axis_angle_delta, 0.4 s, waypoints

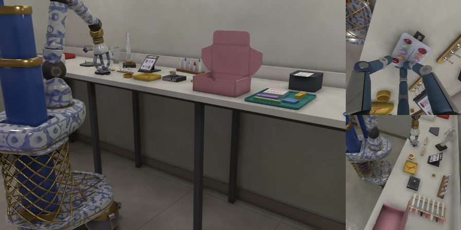R 459 -64 838, 16 -7 -99, 90 -40 17, 19, tips 0 -36 147, 7 4 147, -7 4 147. Base. Camera -1297 -922 1153, 92 24 -30, 24 -97 -1

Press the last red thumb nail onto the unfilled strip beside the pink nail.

position: 0.3 -0.1 0.0; gripper: 1.8; thumb: 0.0 0.1 0.0; index: -0.1 0.0 0.0; middle: 0.0 0.0 0.0
